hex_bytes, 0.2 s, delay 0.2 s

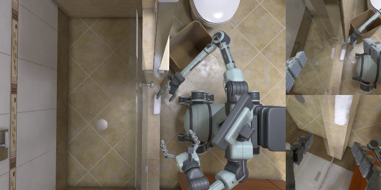R 96 1872 1, -36 75 -56, 93 29 -22, 85. L 112 1150 -164, -26 74 62, 94 4 34, 116. Camera 2293, -3 100 1, 100 3 0

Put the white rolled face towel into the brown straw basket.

8848428A580080080044776D8088A3800800800000
